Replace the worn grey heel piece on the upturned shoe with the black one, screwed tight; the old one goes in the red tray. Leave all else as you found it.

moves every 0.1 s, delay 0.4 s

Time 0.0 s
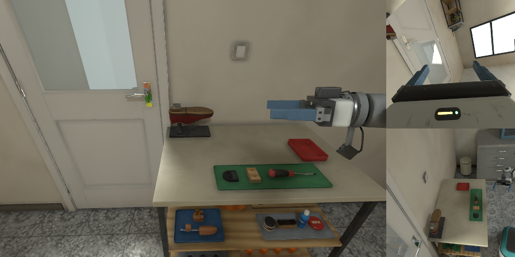C529 R545537344405511529470479407110e547520252 E512529

hold
R500499500
R500496500e500496500
R500491500e500491500
R500487500e500486500
R500483500e500483500
R500479500e500480500
R500476500e500478500
R500473500e500478500
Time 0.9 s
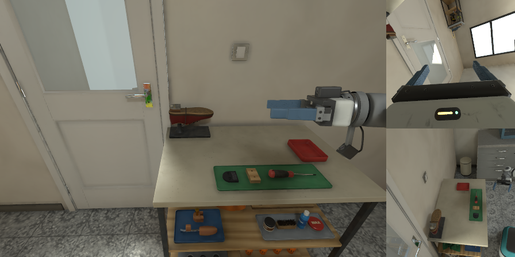C529 R545537344405511529470479407110e547519252 E512529

R500475500e500478500
R500476500e500478500
R500478500e500478500
R500478500e500478500
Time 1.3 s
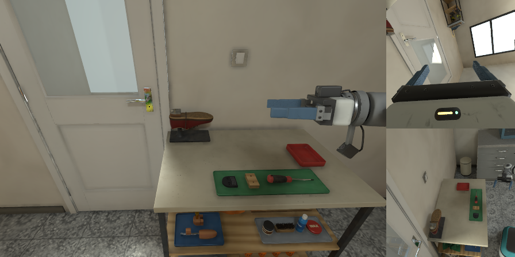C529 R545536344405511529469479407110e547519252 E512529

R500478500e500478500
R500479500e500478500
R500478500e500478500
R500479500e500478500
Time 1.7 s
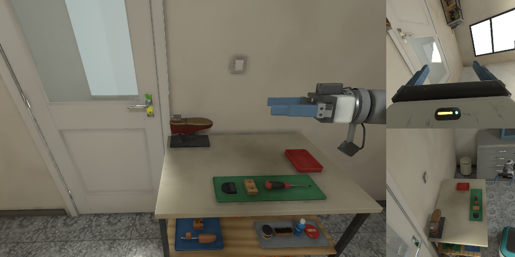C529 R545535344405511529469479407110e547519252 E512529

R500477500e500478500
R500478500e500478500
R500479500e500478500
R500478500e500478500
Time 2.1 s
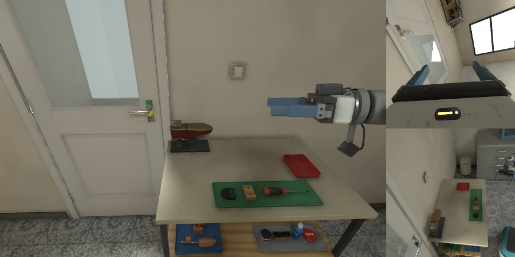C529 R545535344405511529469479407110e547519252 E512529

R500478500e500478500
R500477500e500478500
R500479500e500478500
R500478500e500478500
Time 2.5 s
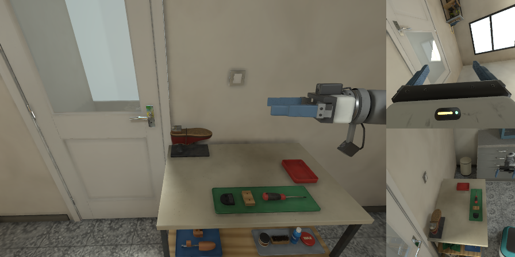C529 R545535344405511529469479407110e547519252 E512529

R500478500e500478500
R500477500e500478500
R500478499e500478500
R500479500e500478500
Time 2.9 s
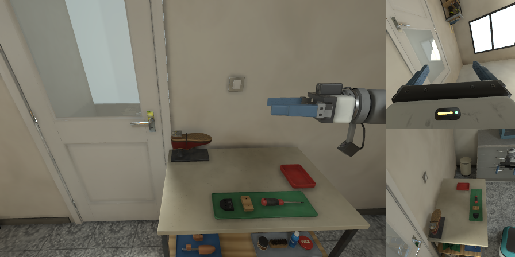C529 R545535344405511529469479407110e547519252 E512529

R500479500e500478500
R500479500e500478500
R500478500e500478500
R500478500e500478500
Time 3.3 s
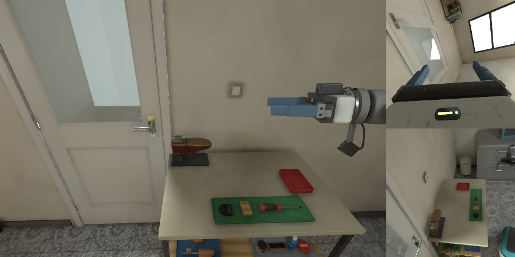C529 R545535344405511529470479407110e547519252 E512529

R500478500e500478500
R500480500e500478500
R500483500e500478501
R500488500e500483501
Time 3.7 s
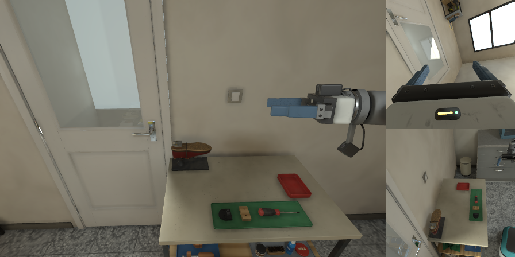C529 R545536344405511529469479407110e547519252 E512529

R501493500e500491500
hold
R500498500
hold
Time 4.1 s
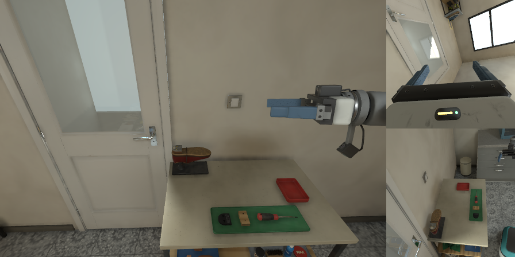C529 R545537344405511529469479407110e547519252 E512529

hold
hold
E497510
E489534
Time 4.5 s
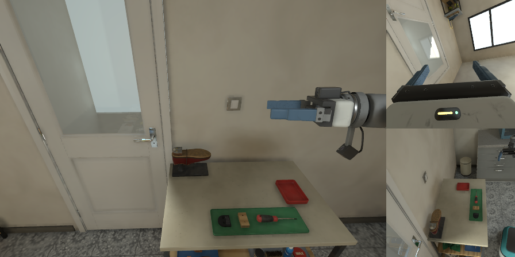C529 R545537344405511529469479407110e547520252 E512529

E480563
E474581
E475577
E483552
hold
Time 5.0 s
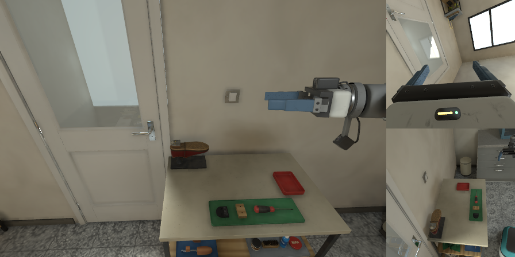C535 R541535346404511526473479406110e546518254 E510535

hold
hold
hold
hold
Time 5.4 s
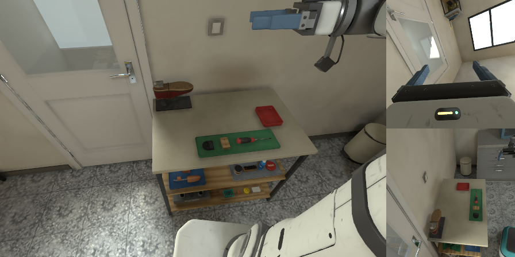C550 R531529352402511518480479404110e544512261 E505550

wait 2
B500500505
B500500512
B500500523
B500500535
R499500500 B500500546
R499500500 B500500558
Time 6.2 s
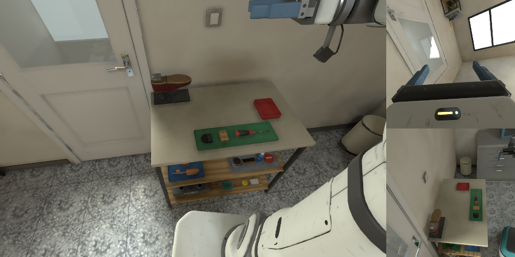C551 R530529352402511517481479404110e544512261 E505550

B501501569
B501501578
R499500500 B501501587
B500501596
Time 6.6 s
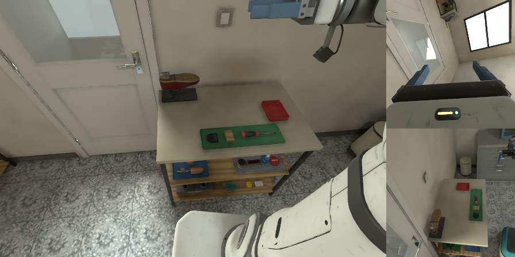C551 R530529352402511517481479404110e543512261 E505550

B501502605
B501503613
B500502617
R500500500500499500500 B498500619
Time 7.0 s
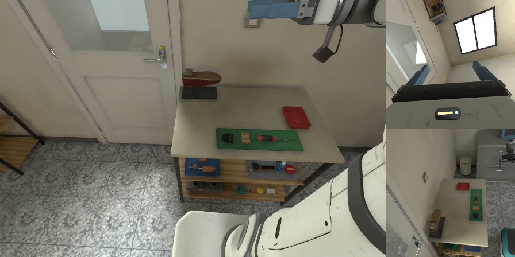C551 R530529352402511517481479404110e543512261 E505550

B501504620
B503506617
B498501610
B498501612
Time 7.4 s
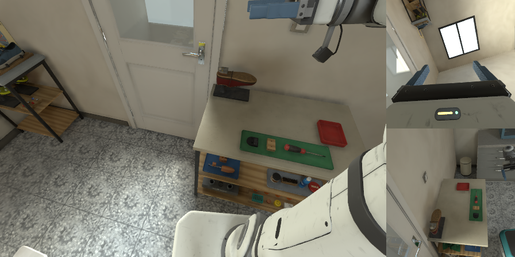C551 R530529352402510517481479404110e543512262 E505550

B501507603
B499506601
B497501597
B500505595
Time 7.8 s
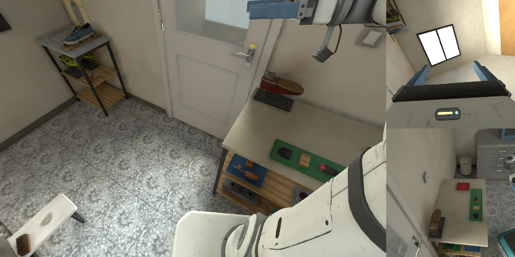C550 R530528352402510516482480404110e541512264 E505550

B502509585
B499505579
B500503576
R509497492 B503508565
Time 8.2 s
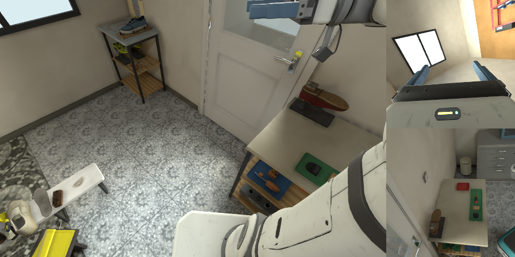C550 R530528352402510516482480404110e541512264 E505550

B502508556
R496502506 B499504545
B500505540
R503499497500501500500 B499507529
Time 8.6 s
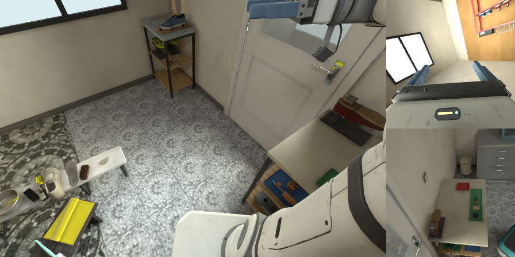C550 R530528352402510517482480404110e542512263 E505550

B498507521
B499506512
R505498496 B502507501
B506507487
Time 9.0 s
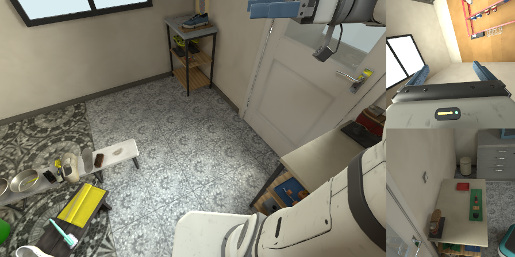C551 R530529352402511517481479404110e544512261 E505550

B510506473
R502500501 B514506456
B518505437
R500500501 B522504420
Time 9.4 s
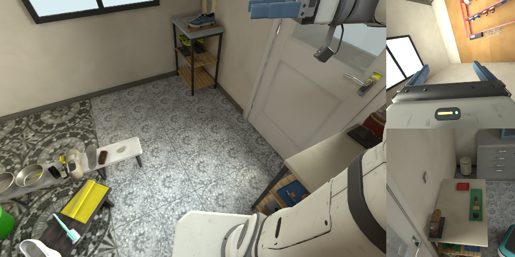C551 R531529352402511517481479404110e544512261 E505550

R501501502500501500500 B526503404
R502500501 B529502391
R501500499 B532500378
R501500500 B536498370
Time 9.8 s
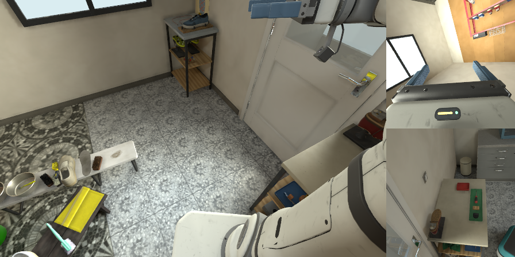C551 R531529352402511517481479404110e544512262 E505550

B537497364
B538497361
B541493358
B543489362
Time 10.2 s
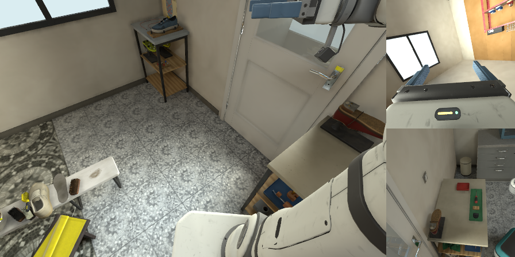C551 R531529352402511518480479404110e544512261 E505550

R509502506 B540493371
B539493372
B544485390
R509502507 B543486407
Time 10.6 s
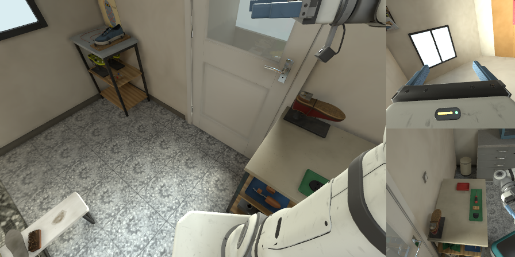C551 R531529352402510518480479404110e542512260 E505550

B536494426
B532492429
B529486450
R511503508 B523487450
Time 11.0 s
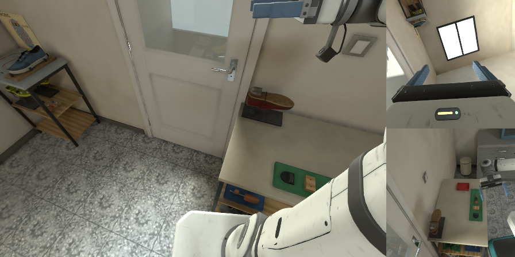C551 R531530352402510518480478404110e540512259 E505550

B518489452
B517485468
B514483478
R506501504 B509484483
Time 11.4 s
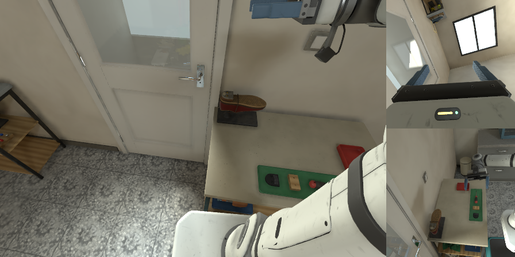C551 R531530352402510518480478404110e541512259 E505550

R495498496501499500500 B505484490
hold
hold
hold
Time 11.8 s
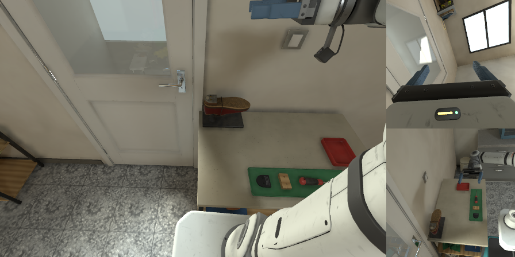C551 R531529352402510518480479404110e543512260 E505550

hold
hold
hold
hold
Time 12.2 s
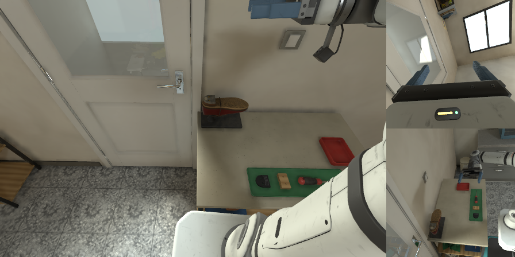C551 R531529352402510517481480404110e544512261 E505550

hold
hold
hold
R504507500500501497500 B500500500
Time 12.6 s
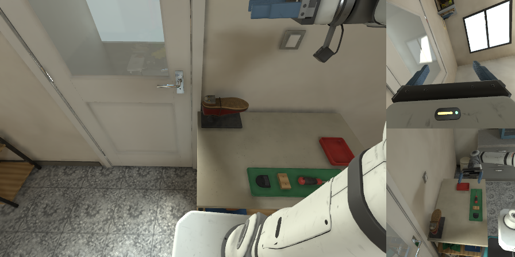C551 R531529352402510517481480404110e544512261 E505550

R508515499500502493495
R514525498500504488500
R519533498499504485492
R524542497499503481500
R527547496499501477496
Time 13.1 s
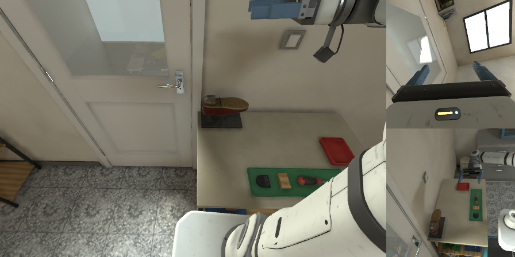C551 R532531352403513518479480404110e544512261 E505550

R528548495499498474500
R528548494500495471496
R529549493500490469500
R530549492500485468496
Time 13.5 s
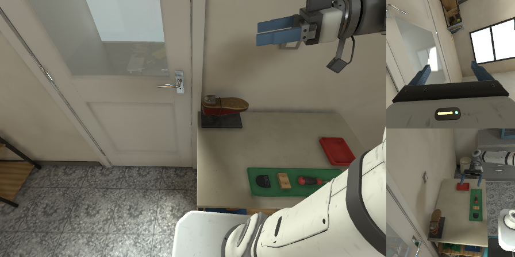C551 R540545351409535523471486405098e543512261 E505550

R531548492499480467500
R532547492498476467496
R532546491497471468500
R533546491495467468496
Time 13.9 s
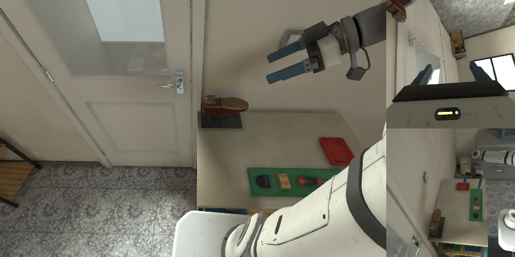C551 R552565349429568515477497403090e545512263 E505550

R534545491493463470500
R534543491491459471496
R534542492488456474500
R534541493485453476496
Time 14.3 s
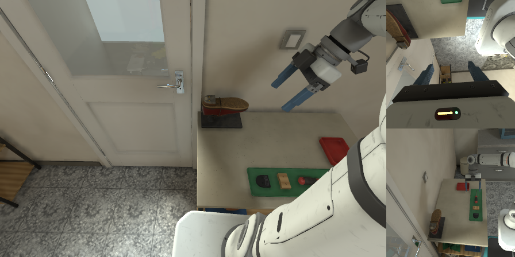C551 R565585345464593493513498401082e547512268 E505550

R534540493481452479500
R533539494478451482496
R532539495476451485500
R531540496474452488496
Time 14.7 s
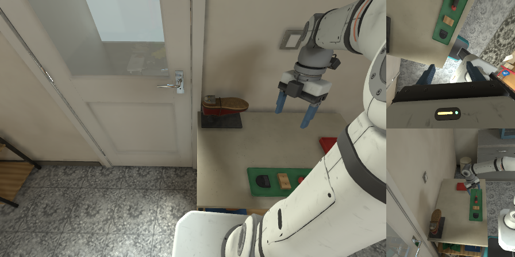C551 R579603342513596474560471426074e548513276 E505550

R530540496472454492500
R529540497471456495497
R528541497471460498500
R526542496472463500496
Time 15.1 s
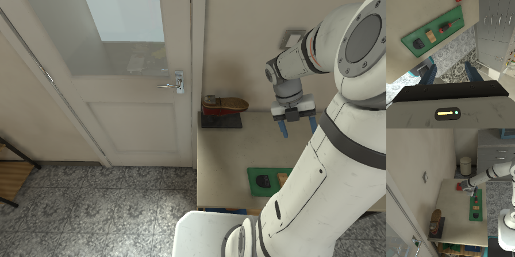C551 R593619340556578471579440491066e549515288 E505550

R525543496473466502500
R525544495475470505496
R525544495477474506500
R525543495480477507497
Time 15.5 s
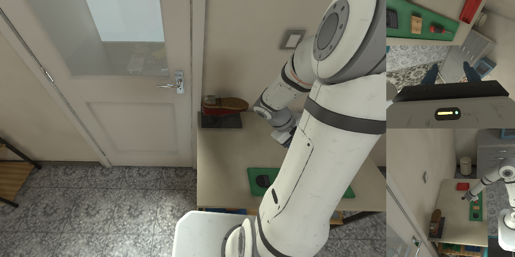C551 R605635340575564482560446560059e553521303 E505550

R522541495483480507500
R519536495486484507500
R514526497490488505500
R509516498494491504500
